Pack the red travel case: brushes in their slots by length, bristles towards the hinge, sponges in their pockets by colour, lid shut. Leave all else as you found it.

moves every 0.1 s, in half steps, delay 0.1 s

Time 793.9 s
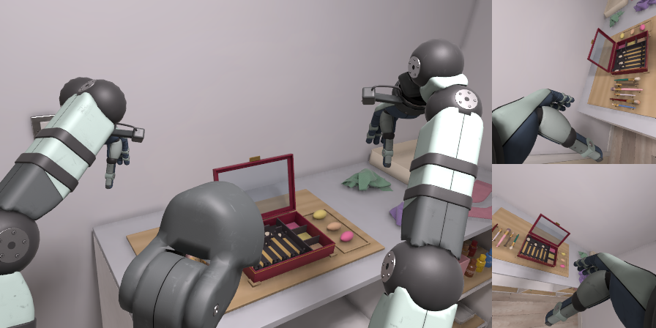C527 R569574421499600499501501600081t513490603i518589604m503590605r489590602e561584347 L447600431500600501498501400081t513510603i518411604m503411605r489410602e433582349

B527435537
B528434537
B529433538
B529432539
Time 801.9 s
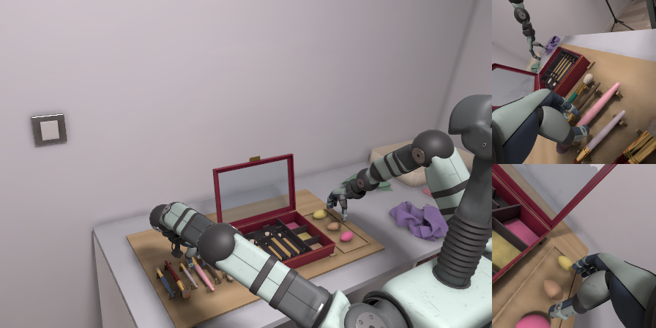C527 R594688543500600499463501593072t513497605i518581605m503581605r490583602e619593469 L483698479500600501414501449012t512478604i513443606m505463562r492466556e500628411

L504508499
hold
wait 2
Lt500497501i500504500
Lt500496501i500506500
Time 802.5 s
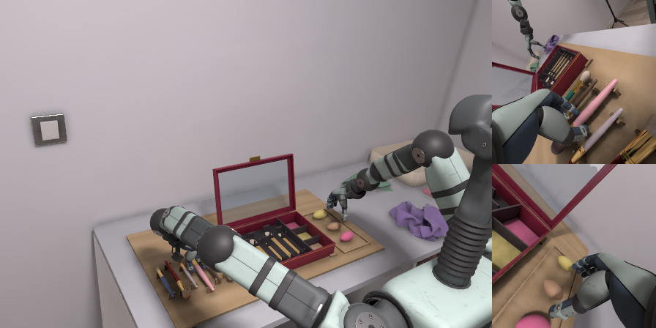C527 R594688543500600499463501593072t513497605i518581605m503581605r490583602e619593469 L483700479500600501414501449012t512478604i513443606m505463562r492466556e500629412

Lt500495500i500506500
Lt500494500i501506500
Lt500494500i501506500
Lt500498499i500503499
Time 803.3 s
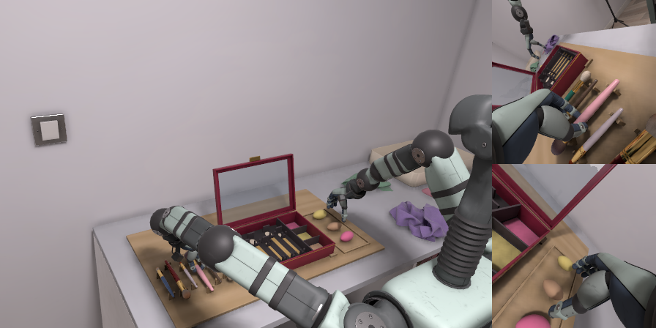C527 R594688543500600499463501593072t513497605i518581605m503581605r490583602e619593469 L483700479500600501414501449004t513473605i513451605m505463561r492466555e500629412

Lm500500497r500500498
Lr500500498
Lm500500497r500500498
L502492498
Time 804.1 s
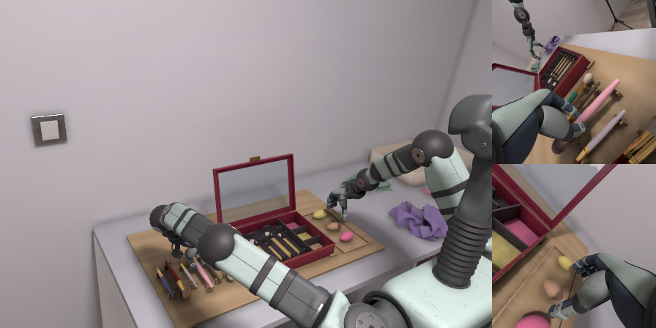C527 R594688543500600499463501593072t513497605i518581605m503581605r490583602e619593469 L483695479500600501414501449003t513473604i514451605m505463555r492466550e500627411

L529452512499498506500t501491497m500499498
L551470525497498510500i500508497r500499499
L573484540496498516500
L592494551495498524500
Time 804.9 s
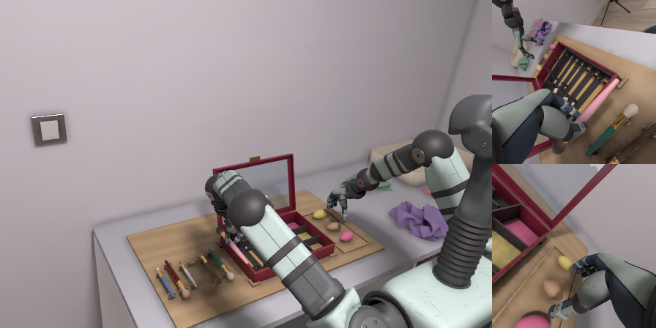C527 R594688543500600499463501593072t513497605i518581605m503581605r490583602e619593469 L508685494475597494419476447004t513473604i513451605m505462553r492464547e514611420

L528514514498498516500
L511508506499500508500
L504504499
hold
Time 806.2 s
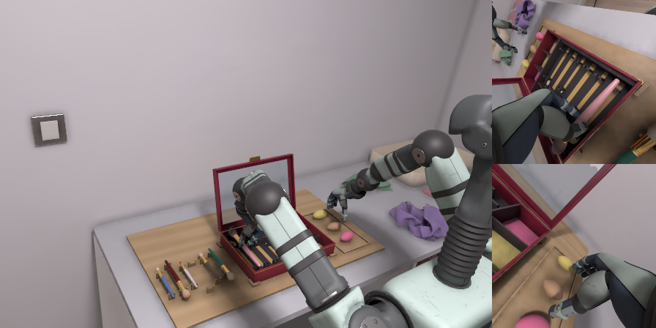C527 R594688543500600499463501593072t513497605i518581605m503581605r490583602e619593469 L516692499462592491424463447004t513473604i513451605m505462553r492464547e521612427

L500510498498500498500
L502510498495500495500
L502508500495500495500
L500506500494500497500
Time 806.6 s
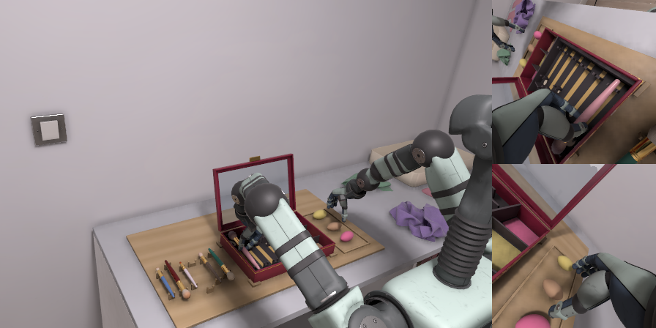C527 R594688543500600499463501593072t513497605i518581605m503581605r490583602e619593469 L516695499464593489423464448004t513473604i513451605m505462553r492464547e521614428

hold
L502502498498500500500
L502500498
hold
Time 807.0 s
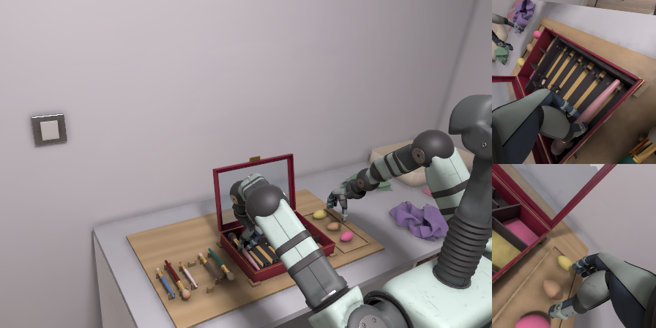C527 R594688543500600499463501593072t513497605i518581605m503581605r490583602e619593469 L516696499465593486422463449004t513473605i513451605m505462553r492464547e522615430

Lt502493498i501505498
L502500498t500498500i500502500
Lt500501500i500499500
hold
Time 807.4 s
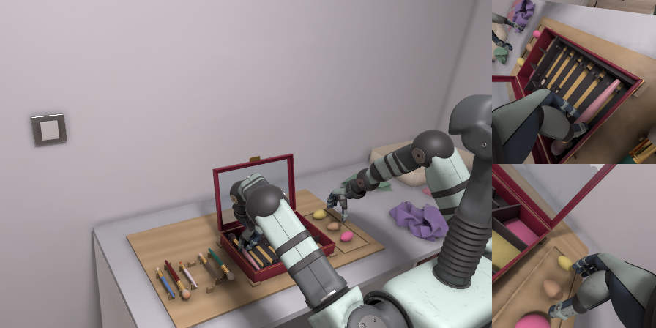C527 R594688543500600499463501593072t513497605i518581605m503581605r490583602e619593469 L516696499465593486422463449005t513474605i513451605m505462553r492464547e522615430

Lt500501500i500499500
Li500498500
Lt500503500i499497500
hold
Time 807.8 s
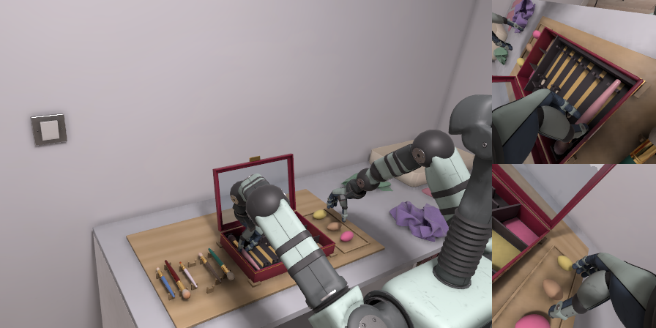C527 R594688543500600499463501593072t513497605i518581605m503581605r490583602e619593469 L516696499465593486422463449007t513475605i513450605m505462553r492464547e522615430

L502494498t500501500i499497500m500500502r500501503
L504484499i500498500m500501505r500501504
L504472499t500499500i500498500m500503505r500501505
L501462496m500500504r500501505
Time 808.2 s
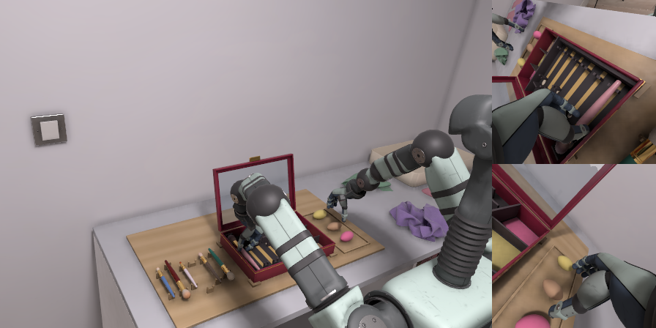C527 R594688543500600499463501593072t513497605i518581605m503581605r490583602e619593469 L516695499465593486422463449010t512477605i513446605m505462555r492465550e522615430

L491456491500500498500m500499503r500501504
L472464480503500494500m500499503
L452476469505500491500
L431488456509502481500
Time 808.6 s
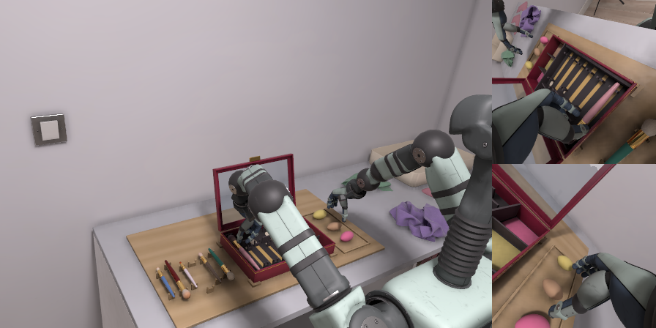C527 R594688543500600499463501593072t513497605i518581605m503581605r490583602e619593469 L514687497467593487422465448010t513477605i513445605m506463559r492466555e522611427

L416496448512502471500m500500502
L418508448513502465500
L431514456513502467500
L454518469512502473500
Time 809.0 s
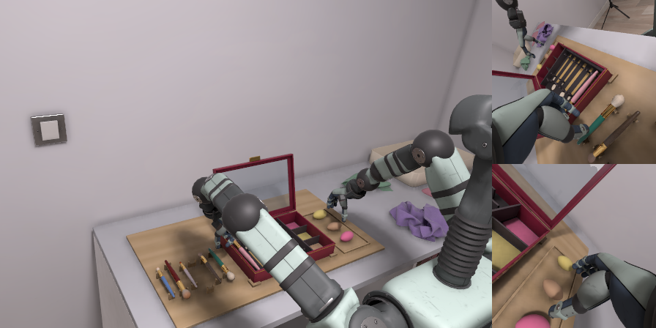C527 R594688543500600499463501593072t513497605i518581605m503581605r490583602e619593469 L498686488485599495416485448010t513477605i513445605m506463562r492466555e508615415

L476516481509502481500
L491510491
hold
L504498501500500500500
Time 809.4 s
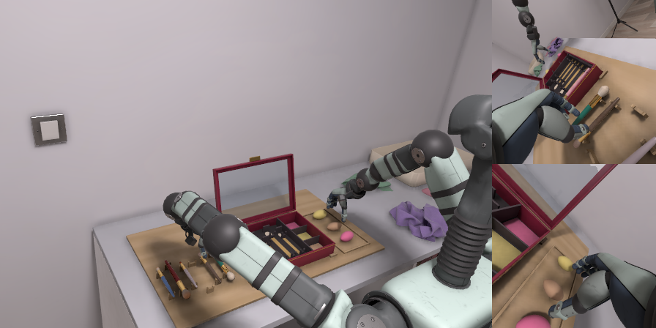C527 R594688543500600499463501593072t513497605i518581605m503581605r490583602e619593469 L491690483500600501414501448010t513477605i513445605m506463562r492466555e502622411

hold
hold
hold
L502510498
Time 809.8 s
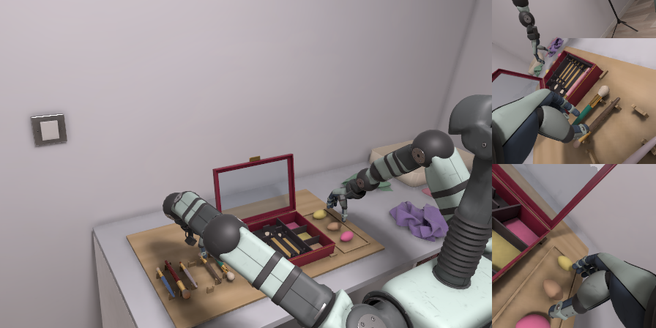C527 R594688543500600499463501593072t513497605i518581605m503581605r490583602e619593469 L491690483500600501414501448010t513477605i513445605m506463562r492466555e502623411

L502522498
L500534500
L500540500
L502532498
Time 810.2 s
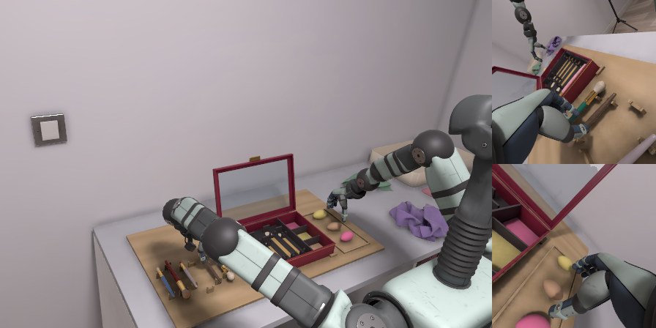C527 R594688543500600499463501593072t513497605i518581605m503581605r490583602e619593469 L490696484500600501414501448010t513477605i513445605m506463562r492466555e501625412

L502520498
L502508498
hold
hold
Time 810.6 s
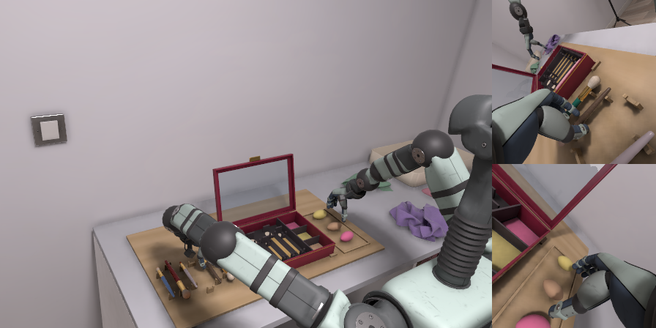C527 R594688543500600499463501593072t513497605i518581605m503581605r490583602e619593469 L490700484500600501414501448010t513477605i513445605m506463562r492466555e501628413

Lt500495500i500503500
Lt500493500i500505500
hold
Lt500494499i501505500
Lt500494499i501505500
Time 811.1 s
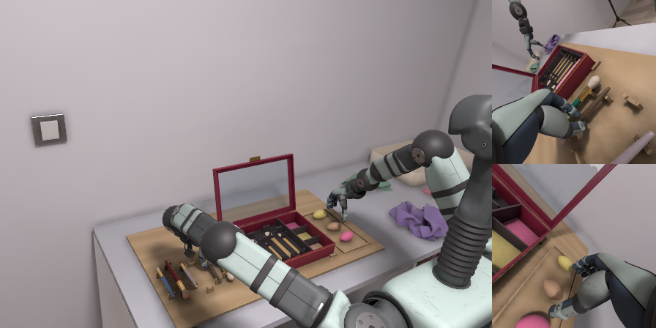C527 R594688543500600499463501593072t513497605i518581605m503581605r490583602e619593469 L490700484500600501414501448002t513471605i513449605m506463562r492466555e501628413

Lt500497499i500502499
Lt501494498i501506498m500501499r500500499
Lt501489496i501511496m500500497r500500497
Li502511496
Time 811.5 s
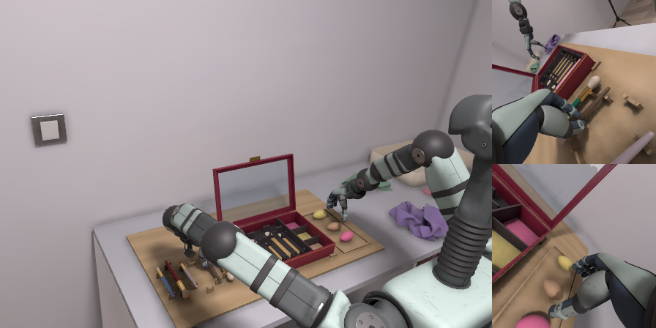C527 R594688543500600499463501593072t513497605i518581605m503581605r490583602e619593469 L490700484500600501414501448000t513469605i513450605m506463562r492466555e501628413

Lt501489496i502512496m500500497
Lm500500497r500500498
Li502511496r500500498
Lm500500497r500500498
L502492498t501491497i502510496r500500498
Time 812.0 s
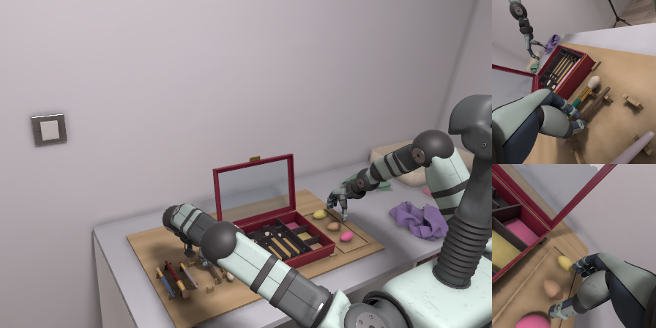C527 R594688543500600499463501593072t513497605i518581605m503581605r490583602e619593469 L490700484500600501414501448000t513468604i513451605m506463557r492466551e501628413

L502478498i501508497m500500498r500500498
L504458499t501492498m500500498r500499498
L506442499t501493498i501507498
L521442507r500499499
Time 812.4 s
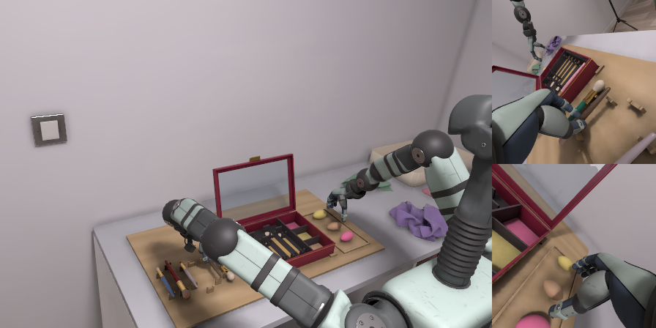C527 R594688543500600499463501593072t513497605i518581605m503581605r490583602e619593469 L490694484500600501414501448000t513469604i513451605m506463555r492466548e501625412

L544456520502500498500t501493498i501506498r500499500
L570474534505500497500t501494498
L595488545505500495500m500500501e508504517
L610494553507500493500
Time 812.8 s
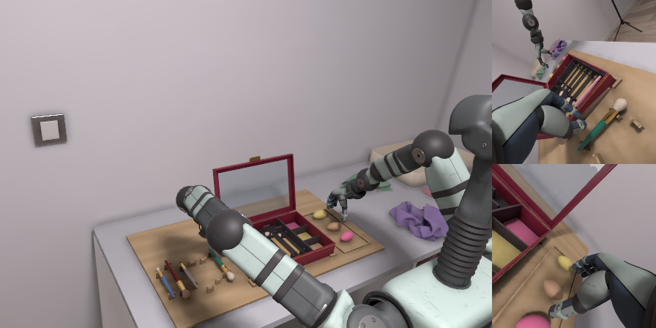C527 R594688543500600499463501593072t513497605i518581605m503581605r490583602e619593469 L502686489502600503414503448000t513469605i513451605m506463554r492465548e503620412

L613498556509500491500r500500501
L614498554512498487500
L612498552514498486500
L612500554516498484500
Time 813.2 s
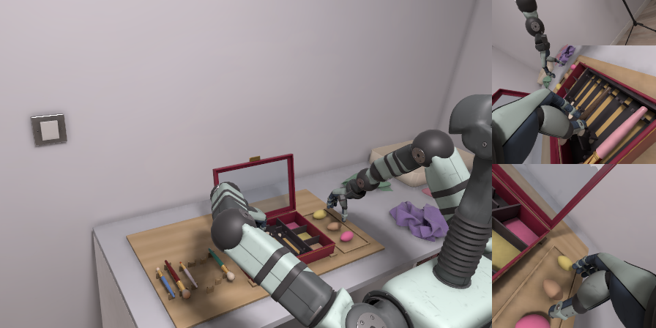C527 R594688543500600499463501593072t513497605i518581605m503581605r490583602e619593469 L526685502510599511416514448000t513469604i513451605m506463555r492465549e505622417

L610502553519500482500
L597510546519500482500e508548531
L574522532516498484500
L548528521512498487500
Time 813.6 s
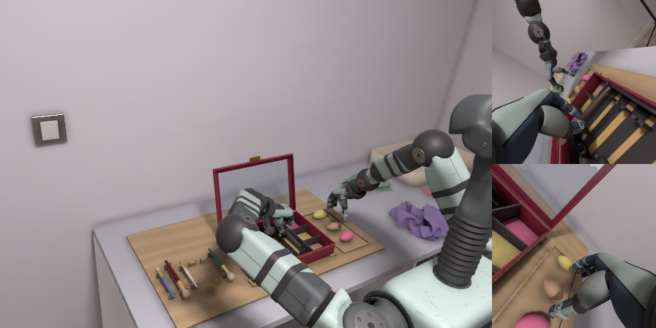C527 R594688543500600499463501593072t513497605i518581605m503581605r490583602e619593469 L548687514522595523418530451000t513469604i513451605m506463555r492465549e507630423

L523524509509500493500
L508516501506500497500
hold
hold
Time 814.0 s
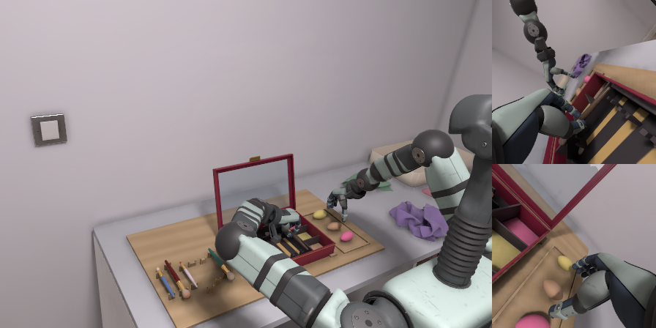C527 R594688543500600499463501593072t513497605i518581605m503581605r490583602e619593469 L553692516526592528420537452000t513469604i513451605m506463555r492465549e507636426

hold
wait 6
L496498497500502500500
L494496497
L496502497
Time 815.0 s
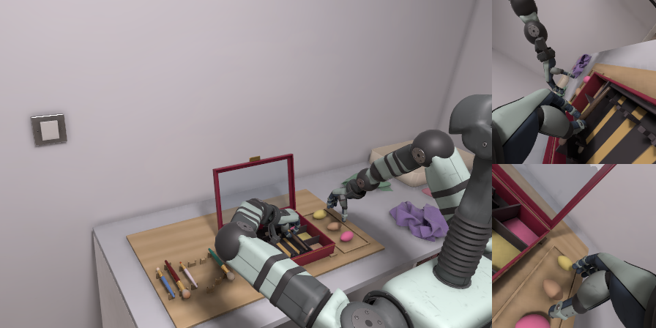C527 R594688543500600499463501593072t513497605i518581605m503581605r490583602e619593469 L552691516526592528420537453000t513469604i513451605m506463555r492465549e507636425

L498508498
L500510498
L502510498
L502512498498500500500
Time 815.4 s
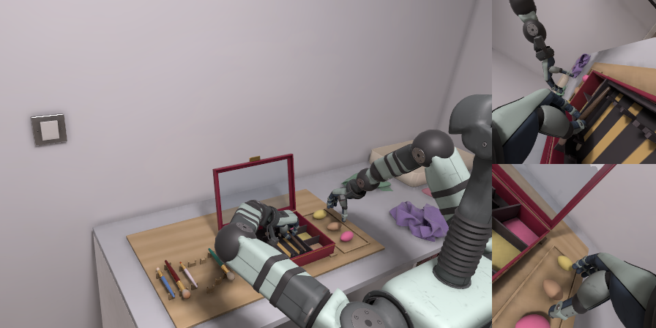C527 R594688543500600499463501593072t513497605i518581605m503581605r490583602e619593469 L552693516526592528420537453000t513469604i513451605m506463555r492465549e507637425

L502512498494500497500
L500508500492500497500
L500506500494500497500
L502502498496500497500
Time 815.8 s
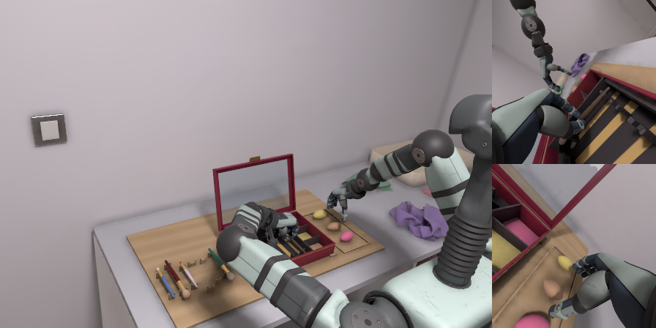C527 R594688543500600499463501593072t513497605i518581605m503581605r490583602e619593469 L552695516528593524421536451000t513469604i513451605m506463555r492465549e508639427

hold
L500498498
hold
Lt501496499i501504499
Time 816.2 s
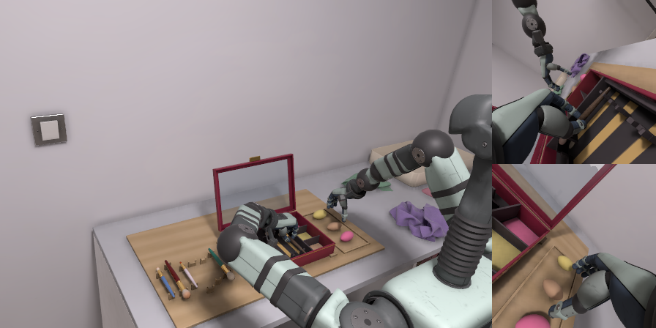C527 R594688543500600499463501593072t513497605i518581605m503581605r490583602e619593469 L552696516529593523421537451000t513469604i513451605m506463555r492465549e508639427

L502500498t500499500i500501500
L502502498t500501500i500499500
hold
Lt500501500i500499500
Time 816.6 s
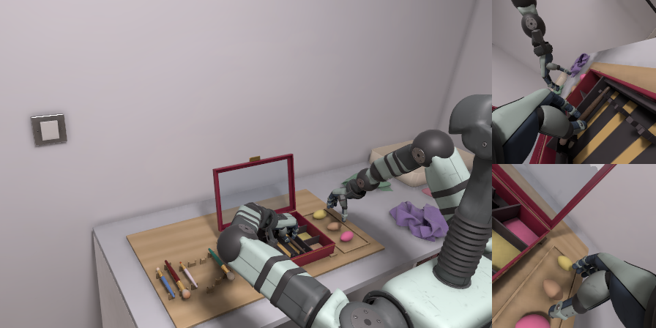C527 R594688543500600499463501593072t513497605i518581605m503581605r490583602e619593469 L552696516529593523421537451001t513471605i513450605m506463555r492465549e508639427

L500498498i500499500
Lt500502500i499498500
L500496498
L501494496t500502500i500499500m500500501r500500501
L499482496t500502500m500501504r500501503
L495470493r500501504
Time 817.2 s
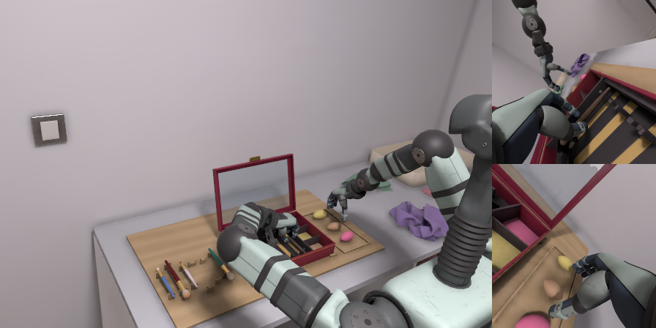C527 R594688543500600499463501593072t513497605i518581605m503581605r490583602e619593469 L552695516529593523421536451005t513473605i513448605m506463555r492465550e508639427

L491458491500496500500m499500504r500501504
L484454486498490500500m499500504r500501503
L459462474496470501500m500500502
L435476459494450501500m500500502r500500502e453484427
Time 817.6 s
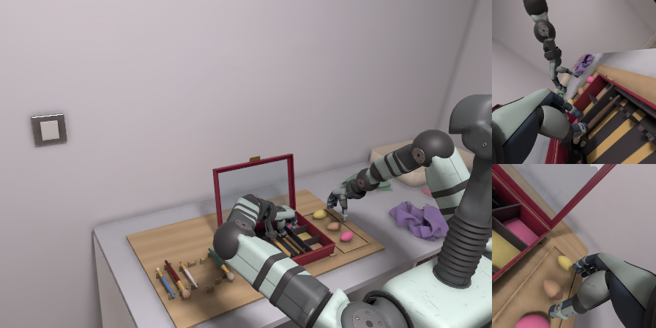C527 R594688543500600499463501593072t513497605i518581605m503581605r490583602e619593469 L548687514527593524424536446006t512474605i513448605m505464561r492466554e506634424

L426488452490434501500i499499500r500500501
L428494452490422501500
L433496457488416502500
L439498461488416502500
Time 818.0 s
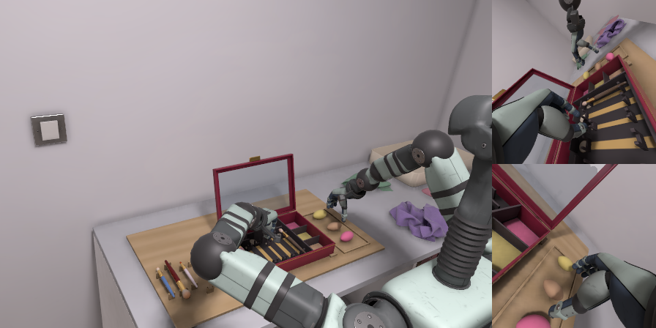C527 R594688543500600499463501593072t513497605i518581605m503581605r490583602e619593469 L532685504513595528463531412006t513474605i513447605m505464562r492466555e497630406

L438498465488416502500e502474484
L436496465488416502500e512470504
L433496461488416500500
L429498458490416499500
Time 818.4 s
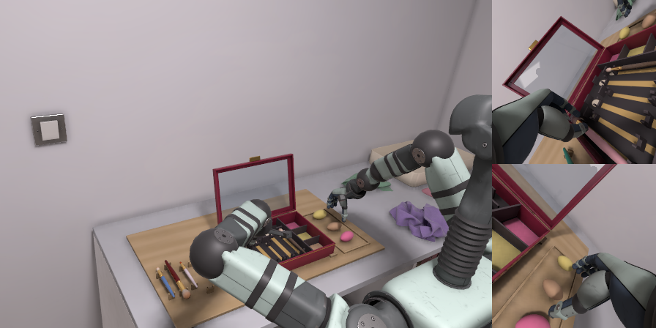C527 R594688543500600499463501593072t513497605i518581605m503581605r490583602e619593469 L518684496498598522522522405006t513474605i513447605m505464562r492466555e497624401

L423498457490416497500
L419498457493416493500
L419502455493414489500e535468537
L420502453493414489500e549456543
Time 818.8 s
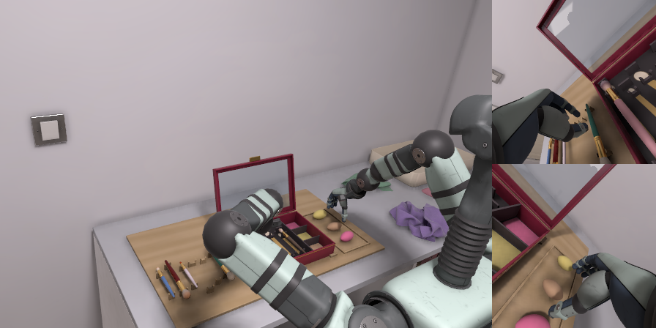C527 R594688543500600499463501593072t513497605i518581605m503581605r490583602e619593469 L500685486493599513575514436006t513474605i513447605m505464562r492466555e502617406

L420500453493414489500e556456546
L421500455493416489500e558468550
L427504458495420491500e555484556
L432506463495426491500e549500557
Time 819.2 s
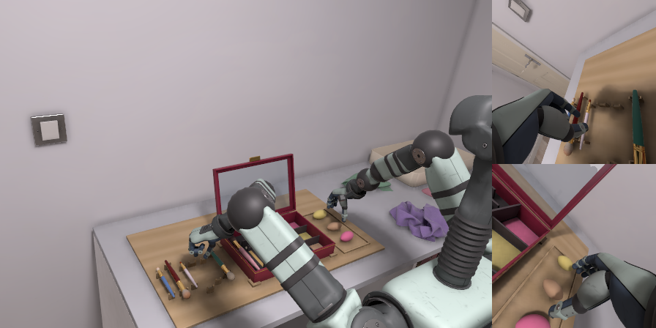C527 R594688543500600499463501593072t513497605i518581605m503581605r490583602e619593469 L483686476497600504600504492006t513474605i513447605m505464562r492466555e512608414

L451510473497446494500e536512549
L474510482498466498500e521516535
L489506490498484500500e511512522
hold
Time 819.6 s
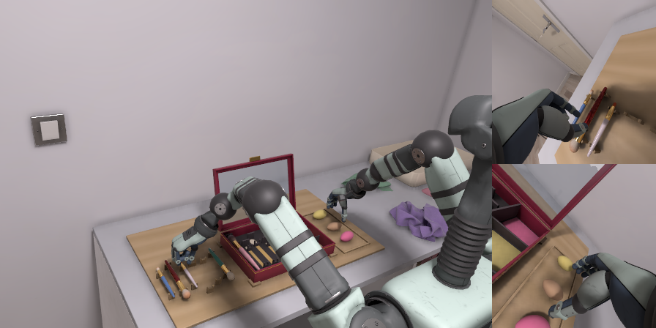C527 R594688543500600499463501593072t513497605i518581605m503581605r490583602e619593469 L474688471500600502596500528006t513474605i513447605m505464562r492466555e520609423

L503498496500500500500
hold
hold
hold
L497508495500492500500t500503500i500497500e508510515
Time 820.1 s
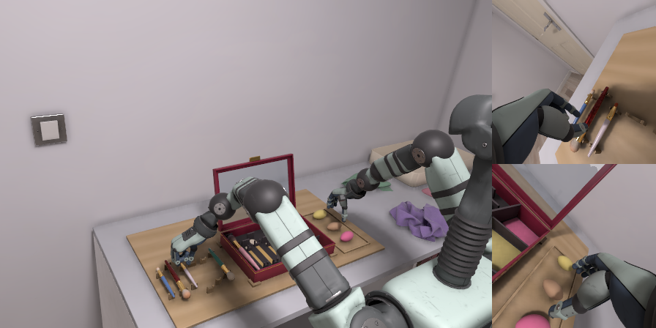C527 R594688543500600499463501593072t513497605i518581605m503581605r490583602e619593469 L474688471500600502596499528006t513474605i513447605m505464562r492466555e520609424

L491516493500482500500e513520526
L487524492500470500500t500503500e513534536
L485532490500464500500e514544542
L489538490500476500500e508540531
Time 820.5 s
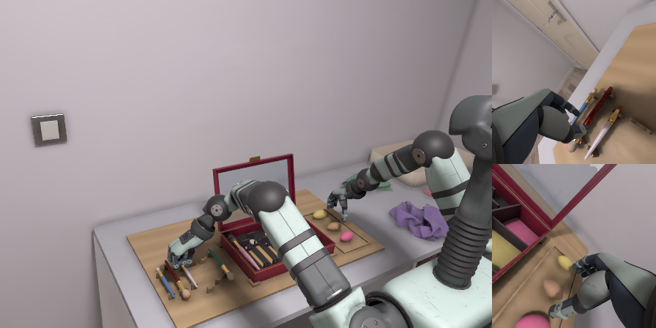C527 R594688543500600499463501593072t513497605i518581605m503581605r490583602e619593469 L472692469500600501591499541010t512477605i513445605m505464562r492466555e522612428

L493536493
L497526494500498502500
L501516496
L502508498
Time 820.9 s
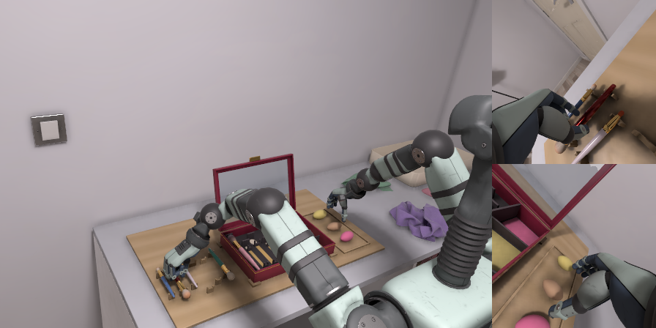C527 R594688543500600499463501593072t513497605i518581605m503581605r490583602e619593469 L469699468500600501586499551011t512478605i513444605m505464562r492466555e522618432

hold
hold
hold
Lt500495500i500504500
Lt500493500i500505500
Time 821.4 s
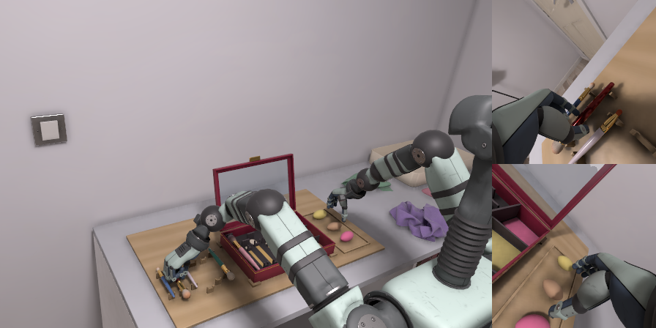C527 R594688543500600499463501593072t513497605i518581605m503581605r490583602e619593469 L469701468500600501586500551011t512478605i513444605m505464562r492466555e522619432

Li500505500
Lt500494500i500506500
Lt500499500i501506500
Lt501496499i501503499
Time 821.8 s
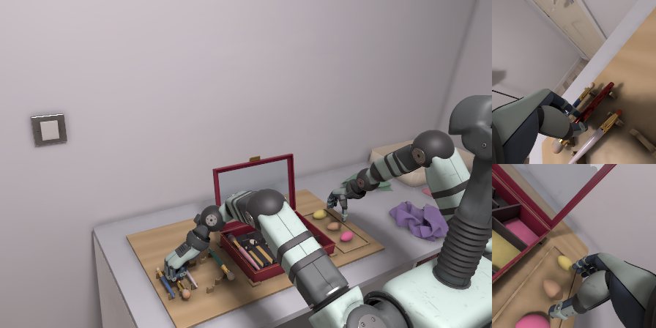C527 R594688543500600499463501593072t513497605i518581605m503581605r490583602e619593469 L470700468500600501586500551004t512473605i513449606m505464562r492466555e522619432

Lt501491497i501507497m500500499r500500499
Lt501486495i501510495m500500497r500500497
Li502511496
Lm500500497
